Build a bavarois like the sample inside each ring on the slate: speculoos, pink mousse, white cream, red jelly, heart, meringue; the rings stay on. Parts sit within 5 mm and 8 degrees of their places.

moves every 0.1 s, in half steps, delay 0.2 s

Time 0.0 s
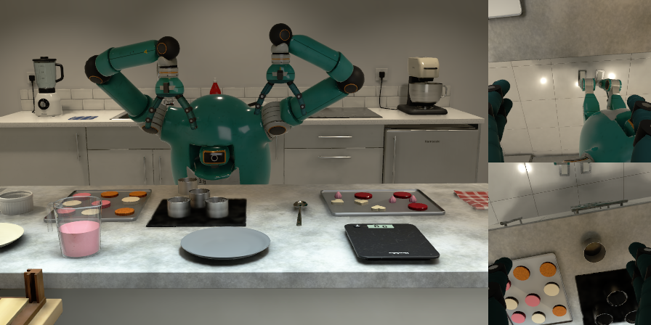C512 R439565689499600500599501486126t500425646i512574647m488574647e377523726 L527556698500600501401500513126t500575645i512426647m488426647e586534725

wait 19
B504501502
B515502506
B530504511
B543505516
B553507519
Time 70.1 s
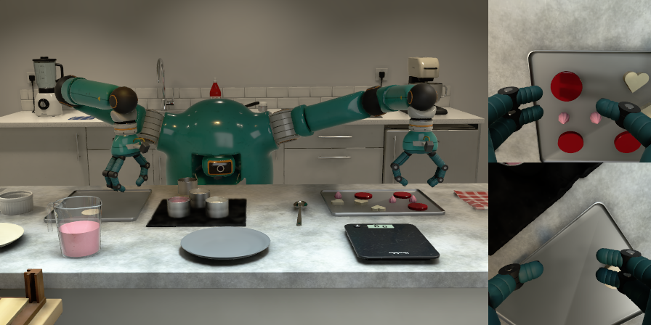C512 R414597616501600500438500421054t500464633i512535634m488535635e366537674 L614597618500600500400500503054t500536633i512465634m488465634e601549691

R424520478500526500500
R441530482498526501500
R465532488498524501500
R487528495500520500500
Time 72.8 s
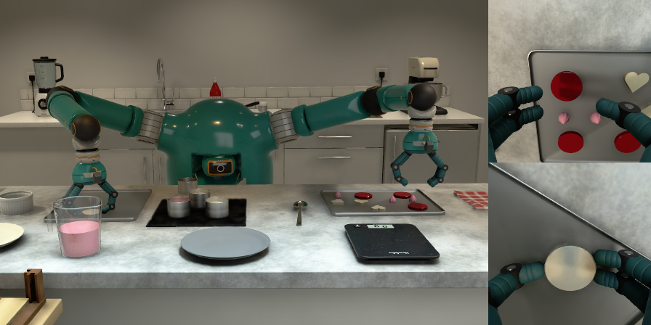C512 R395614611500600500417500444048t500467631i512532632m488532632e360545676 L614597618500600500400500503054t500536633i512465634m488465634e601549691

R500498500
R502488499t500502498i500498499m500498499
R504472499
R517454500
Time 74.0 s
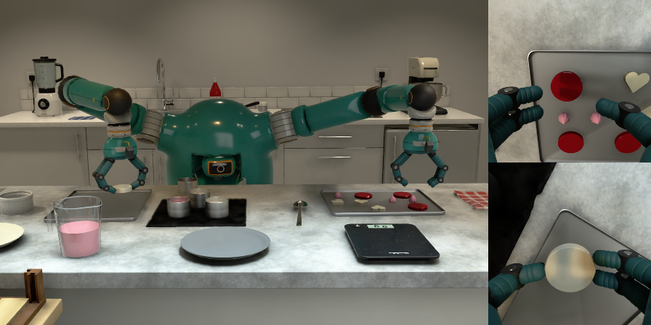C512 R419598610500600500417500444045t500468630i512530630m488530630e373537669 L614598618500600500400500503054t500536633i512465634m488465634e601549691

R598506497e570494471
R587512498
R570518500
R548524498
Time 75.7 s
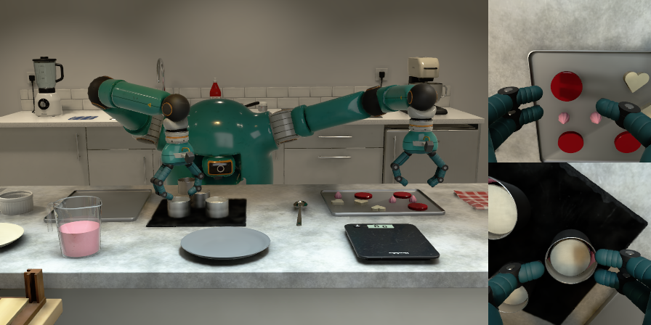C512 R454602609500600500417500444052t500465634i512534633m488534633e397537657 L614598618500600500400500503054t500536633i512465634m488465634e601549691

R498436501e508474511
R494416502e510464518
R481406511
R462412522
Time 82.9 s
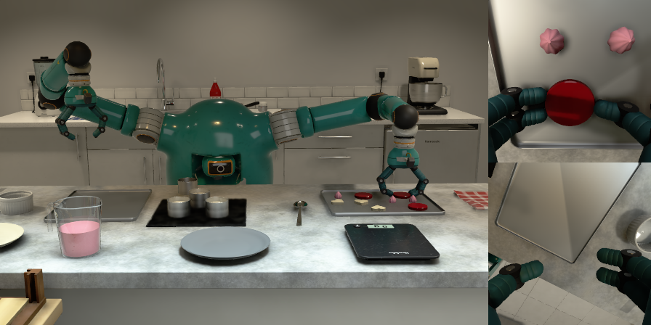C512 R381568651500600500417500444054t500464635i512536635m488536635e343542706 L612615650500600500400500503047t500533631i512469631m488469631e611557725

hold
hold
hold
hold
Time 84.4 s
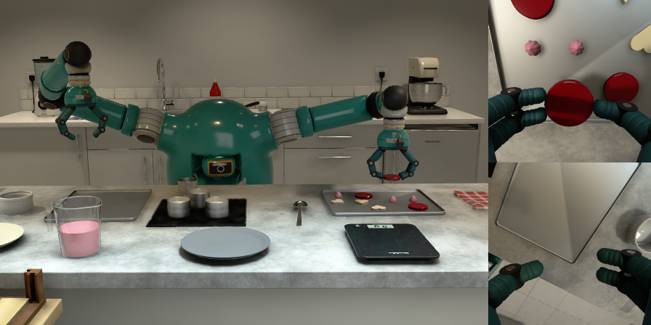C512 R382568651500600500417500444054t500464635i512536635m488536635e343542706 L601600648500600499400500503046t500532630i512470630m488470630e610555721

L391498473
L391500473
L391500473e474478431
L393500472e468474430
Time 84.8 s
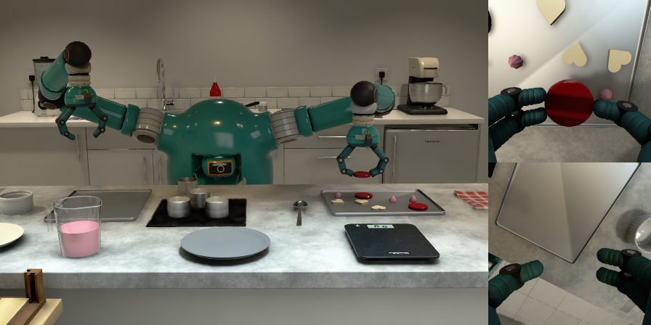C512 R382568651500600500417500444054t500464635i512536635m488536635e343542706 L578597642501600500400501503046t500532630i512470630m488470630e608551709

L393500472e462474429
L393502472e456474426
L393500472e449474426
L393498472
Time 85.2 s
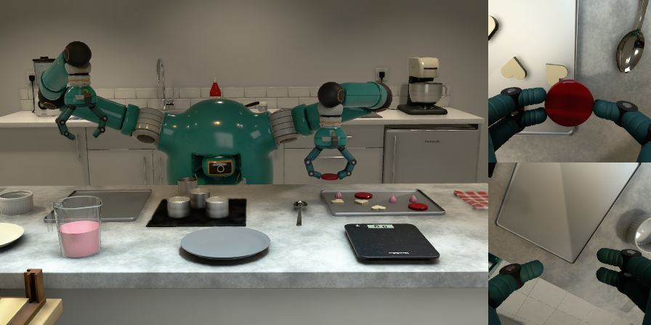C512 R382568651500600500417500444054t500464635i512536635m488536635e343542706 L554597636501600500400501503045t500532630i512470630m488470630e601546694

L393500472501500502500m500501500
L393500472
L393500472e427484437
L393500472e420484441
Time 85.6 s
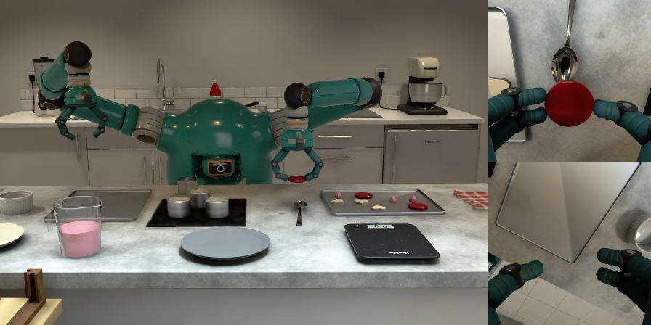C512 R382568651500600500417500444054t500464635i512536635m488536635e343542706 L531597630501600500400501503045t500532630i512470630m488470630e588541677

L394500474e416488446
L393500472e411492450
L393500472e405496454
L393500472e404502460
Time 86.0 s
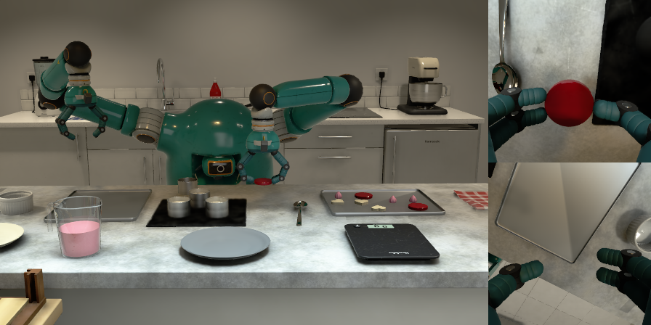C512 R382568651500600500417500444054t500464635i512536635m488536635e343542706 L507597624500600500400500503045t500532630i512470630m488470630e570538664

L393500472e399502468
L393498472
L396500473
L400502472
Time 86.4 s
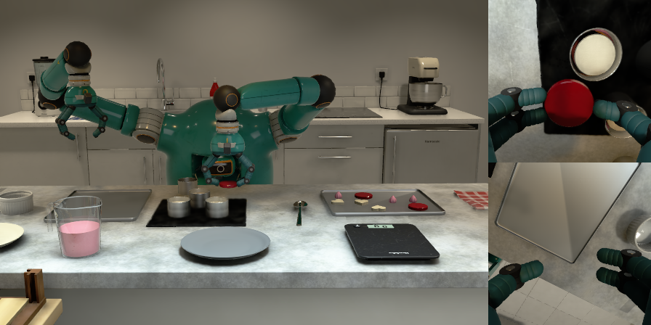C512 R382568651500600500417500444054t500464635i512536635m488536635e343542706 L484597618500600501400500503045t500532630i512470630m488470630e548538655

L412504476
L431506482
L452508487
L470510492
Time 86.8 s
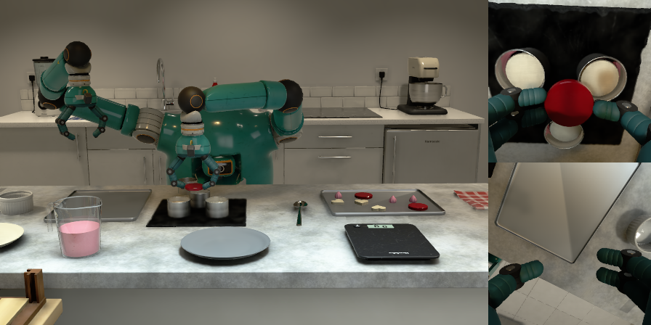C512 R381568651500600500417500444054t500464635i512536635m488536635e343542706 L462598612500600501400500503045t500532630i512470630m488470630e525541652

L487506495
L496502498498500501500
hold
hold
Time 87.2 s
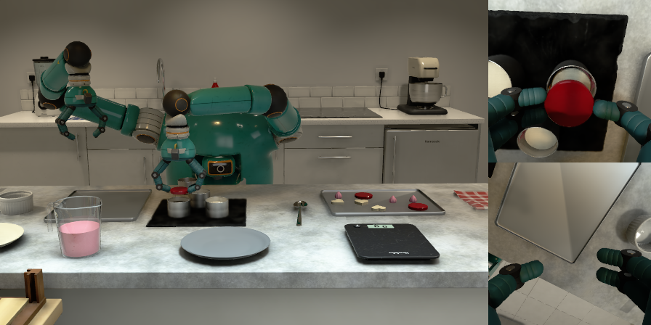C512 R382568651500600500417500444054t500464635i512536635m488536635e343542706 L454599610500600500400500503045t500532630i512470630m488470630e516544652

L499510496
L499520491
L498524494
L499518498
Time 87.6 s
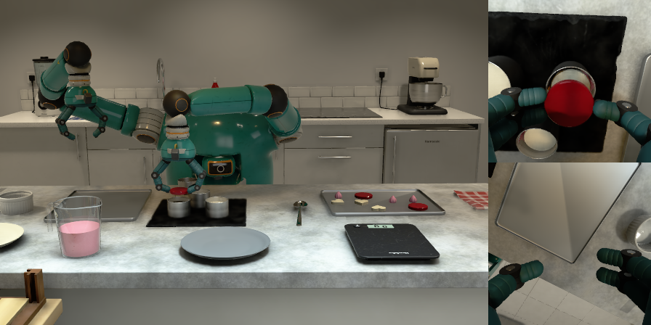C512 R382568651500600500417500444054t500464635i512536635m488536635e343542706 L454600610500600500400500503045t500532630i512470630m488470630e517544652

L500508500
L500502500
hold
hold
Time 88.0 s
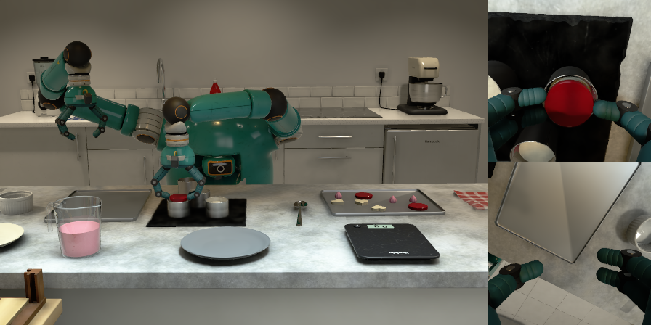C512 R382568651500600500417500444054t500464635i512536635m488536635e343542706 L454604609500600500400500503045t500532630i512470630m488470630e516546651

L500498500
L499496498t500501500i500501500m500501500
L499494498t500501501i500498500m500498500
L500492500t500503504i500497502m500497502
L500488500i500497503
L503484500i500497504m500497504
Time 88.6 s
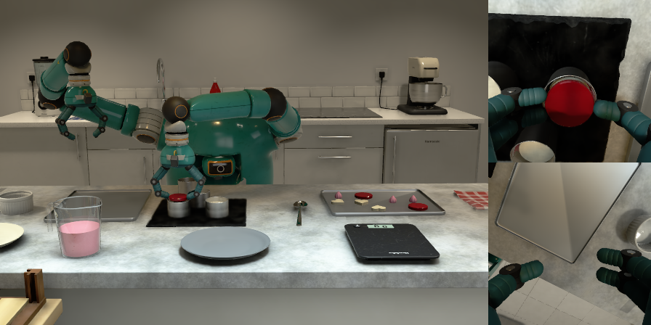C512 R382568651500600500417500444054t500464635i512536635m488536635e343542706 L454603609500600500400500503046t500533630i512470630m488470630e516546651

L513482505
L530480511i500499501m500498502
L557484519
L582488526t500501499e593472504
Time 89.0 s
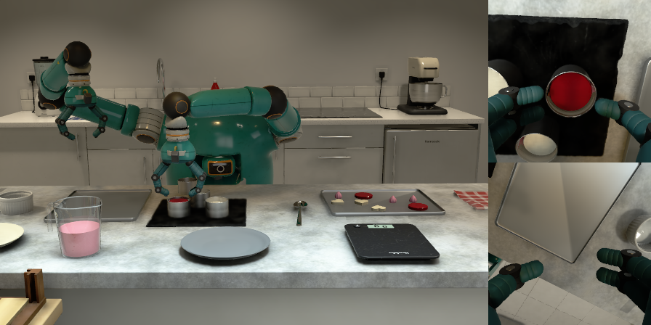C512 R381568651500600500417500444054t500464635i512536635m488536635e343542706 L455600609500600500400500503052t500535634i512466634m488466634e517544651

L597492530e607474511
L601496532502502499500e606482516
L603500533e604486523
L603500533
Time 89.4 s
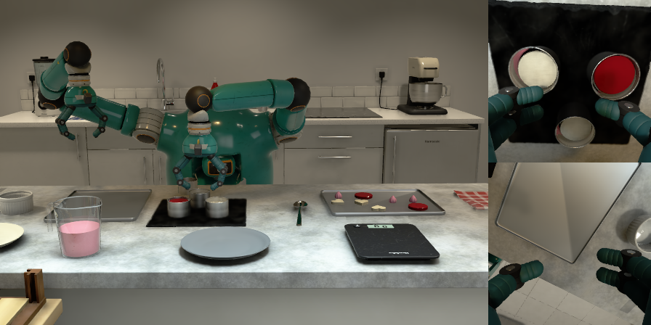C512 R382568651500600500417500444054t500464635i512536635m488536635e343542706 L471597614500600499400500503053t500536633i512465634m488465635e536539652

L601500532
L601502532
L601500532502502499500
L603500533
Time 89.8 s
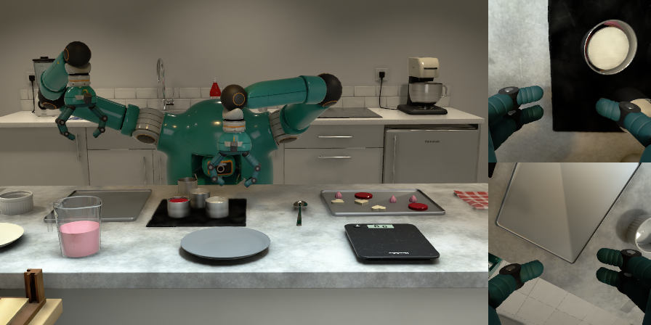C512 R382568651500600500417500444054t500464635i512536635m488536635e343542706 L494597621500600499400500504054t500536633i512465634m488465635e559537658

L603500533500502500500e584506558
L602500531e579506564
L601500532
L601500532
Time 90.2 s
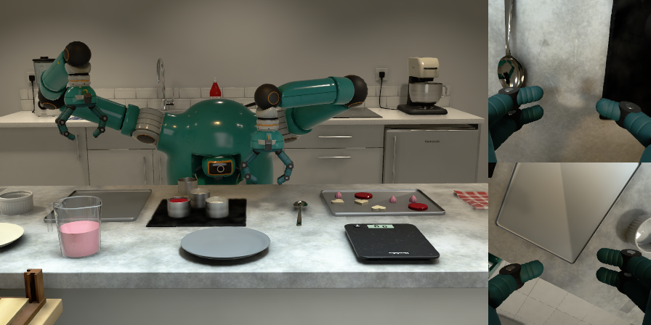C512 R382568651500600500417500444054t500464635i512536635m488536635e343542706 L516597628500600499400500505054t500536633i512465634m488465635e579539670

L602498531502502499500
L602500531
L602500531
L601500532
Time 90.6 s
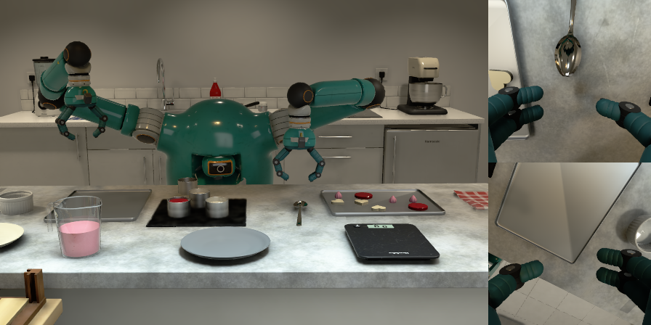C512 R382568651500600500417500444054t500464635i512536635m488536635e343542706 L538597635499600499400499506054t500536633i512465634m488465635e595543685

L601500532
L601502532500502497500
L598506529
L593512528
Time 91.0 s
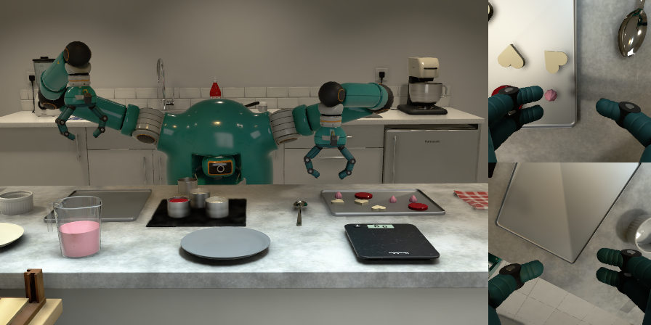C512 R382568651500600500417500444054t500464635i512536635m488536635e343542706 L563597643499600500400499507054t500536633i512465634m488465635e607550706

L575522523500502500500
L553532517
L530532508
L511526502
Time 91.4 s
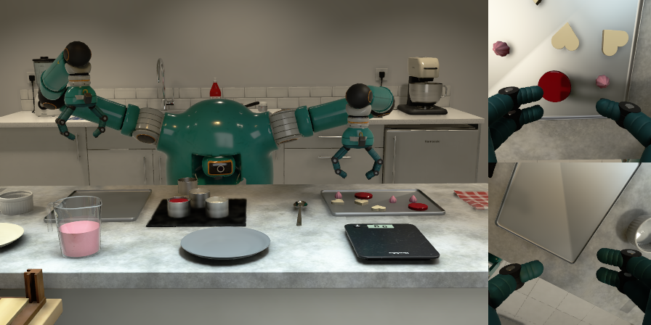C512 R382568651500600500417500444054t500464635i512536635m488536635e343542706 L580600649500600500400500508054t500536633i512465634m488465635e610553717

L500516500
hold
hold
hold
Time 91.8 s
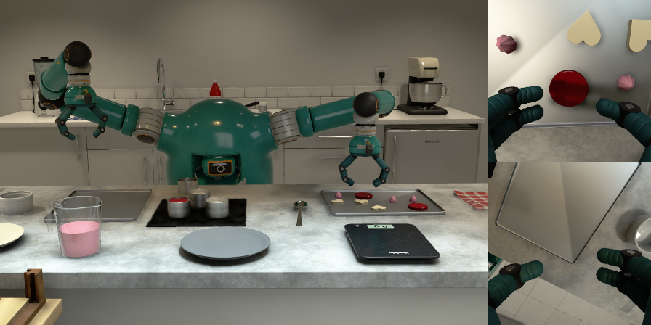C512 R382568651500600500417500444054t500464635i512536635m488536635e343542706 L584606650500600500400500508054t500536633i512465634m488465635e610554720

L499514498
L499528498
L500534500e503510500
L500534500
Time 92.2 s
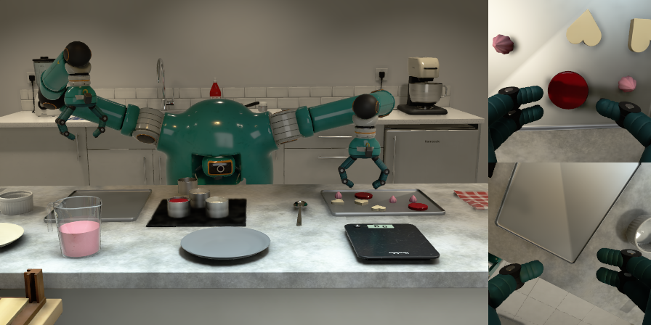C512 R382568651500600500417500444054t500464635i512536635m488536635e343542706 L584608650500600500400500508054t500536633i512465634m488465635e610554720

L499526498
L500520500
L500510500
Lt500500501m500500501
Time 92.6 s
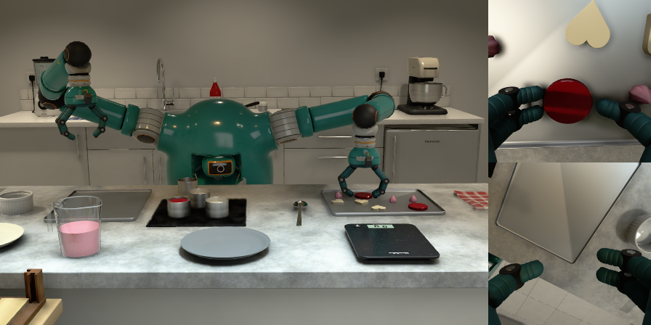C512 R382568651500600500417500444054t500464635i512536635m488536635e343542706 L584614650500600500400500508054t500536633i512465634m488465634e610555720

Li500500501
hold
Lt500497499i500504497m500505497
Lt500495497i500505497m500506497
Li500505497
Li500504499m500504499
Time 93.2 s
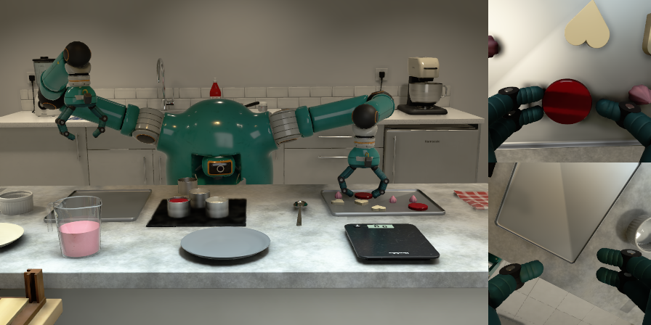C512 R381568651500600500417500444054t500464635i512536635m488536635e343542706 L584614650500600500400500508049t500534631i512468632m488468632e610555720

L501504502t500501502i500499500m500499500
Lt500500502i500499500m500499500
Li500501499m500501499
Lt500498499
hold
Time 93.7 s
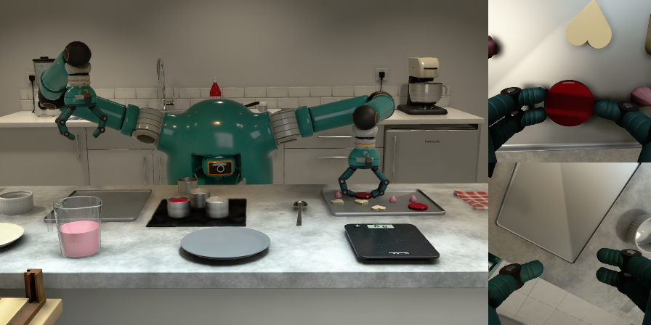C512 R381568651500600500417500444054t500464635i512536635m488536635e343542706 L584615650500600500400500508047t500533630i512469631m488469631e610555720

hold
hold
L500500500
hold
L500498500
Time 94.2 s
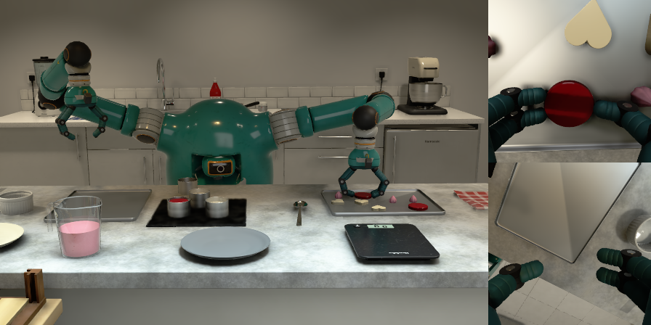C512 R382568651500600500417500444054t500464635i512536635m488536635e343542706 L584615650500600500400500508046t500532630i512469630m488469630e610555720

L500494500
L497478500m500501500
L492460499
L472442495
L450434491i500501500
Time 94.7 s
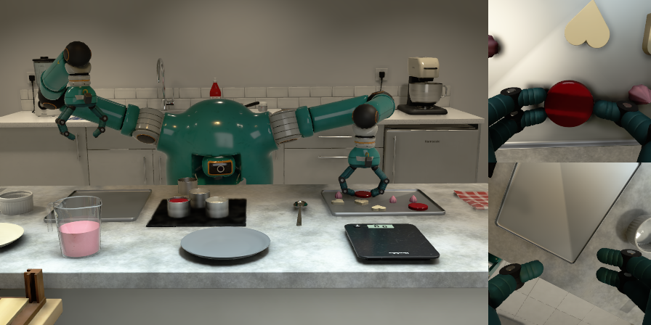C512 R382568651500600500417500444054t500464635i512536635m488536635e343542706 L584613650500600500400500508046t500532630i512469630m488469630e610555720

L426444488
L406462485
L396480484
L394492484
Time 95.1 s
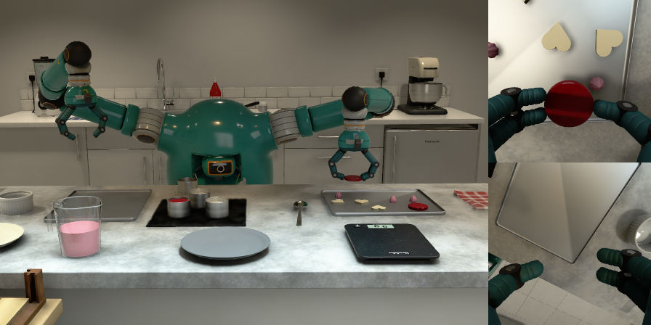C512 R382568651500600500417500444054t500464635i512536635m488536635e343542706 L574600648500600500400500508046t500532630i512469630m488469630e609552713

L393498482e463466426
L393500482e457466425
L394500484e452472424
L394502484501500502500e445476424
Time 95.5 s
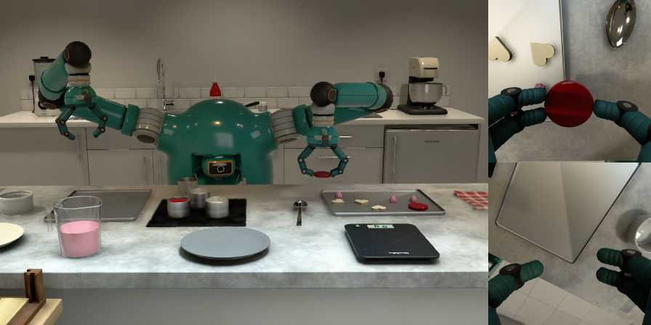C512 R382568651500600500417500444054t500464635i512536635m488536635e343542706 L550597644501600500400501508046t500532630i512470630m488469630e602546697

L394500481e437474427
L394500481
L394500484
L394500484
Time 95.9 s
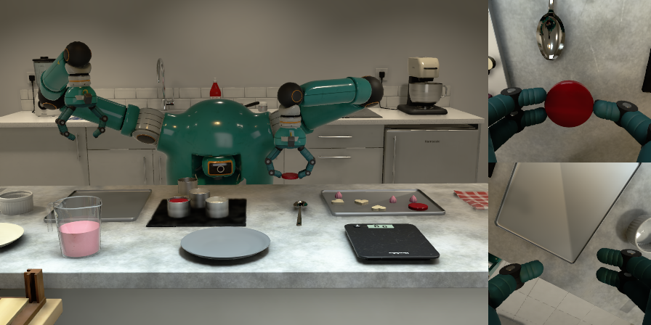C512 R382568651500600500417500444054t500464635i512536635m488536635e343543706 L527597640501600500400501508046t500532630i512470630m488469630e590540680

L395500483e415482445
L394500481e411484450
L393500482e406490453
L395500483e404494460
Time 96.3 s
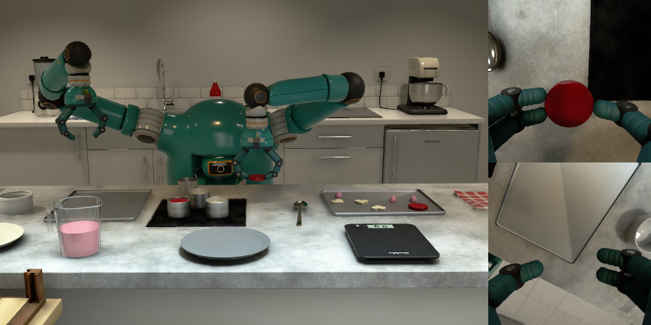C512 R382568651500600500417500444054t500464635i512536635m488536635e343543706 L504598637501600500400501508046t500532630i512470630m488469630e572536666

L397504482e407498468
L403508483e410504472
L418514487e425510479
L437522490e441512485
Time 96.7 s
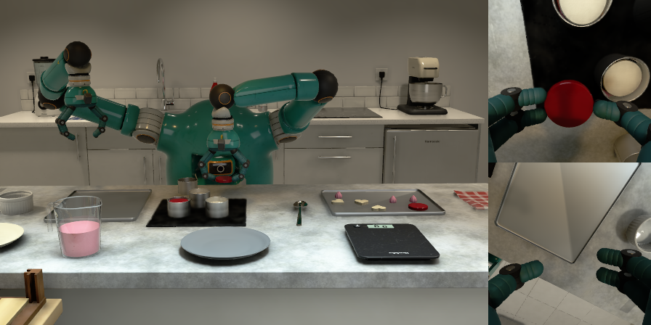C512 R382568651500600500417500444054t500464635i512536635m488536635e343542706 L480598633501600500400501508045t500532630i512470630m488469630e550534657

L464524494
L483522497
L494514499
hold
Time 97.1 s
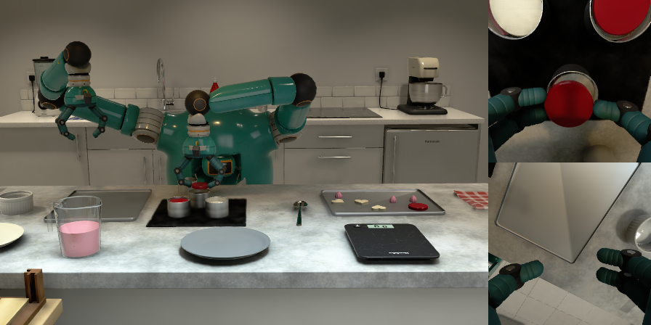C512 R381568651500600500417500444054t500464635i512536635m488536635e343542706 L466602631501600500400501508045t500532630i512470630m488469630e537537653

hold
L502500499
L503502498
hold
hold
